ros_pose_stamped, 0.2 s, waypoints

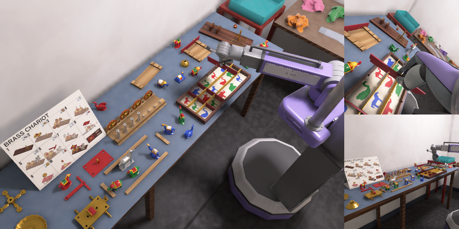R 539 245 175, 2 3 -100, 38 -93 -2, 0, tips 15 41 121, 23 53 121, 5 53 122, -8 29 72, -16 30 63. Base. Camera -293 1215 1405, 46 -35 -82, -55 -84 5
pose: {position: {x: 0.5394, y: 0.2455, z: 0.1754}, orientation: {x: -0.981, y: -0.192, z: -0.010, w: 0.011}}
gripper: {position: 0.0000}
thumb: {thumb_x: 0.0149, thumb_y: 0.0406, thumb_z: 0.1214}
index: {index_x: 0.0231, index_y: 0.0533, index_z: 0.1207}
middle: {middle_x: 0.0048, middle_y: 0.0532, middle_z: 0.1223}
ring: {ring_x: -0.0082, ring_y: 0.0291, ring_z: 0.0717}
little: {little_x: -0.0161, little_y: 0.0295, little_z: 0.0628}
base: {forward: 0.0000, left: 0.0000, turn_left: 0.000}

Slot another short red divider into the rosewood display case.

pose: {position: {x: 0.5181, y: 0.2494, z: 0.1358}, orientation: {x: -0.989, y: -0.144, z: -0.002, w: 0.011}}
thumb: {thumb_x: 0.0174, thumb_y: 0.0596, thumb_z: 0.1123}
index: {index_x: 0.0215, index_y: 0.0453, index_z: 0.1175}
middle: {middle_x: 0.0053, middle_y: 0.0442, middle_z: 0.1171}
ring: {ring_x: -0.0084, ring_y: 0.0290, ring_z: 0.0699}
little: {little_x: -0.0154, little_y: 0.0298, little_z: 0.0643}
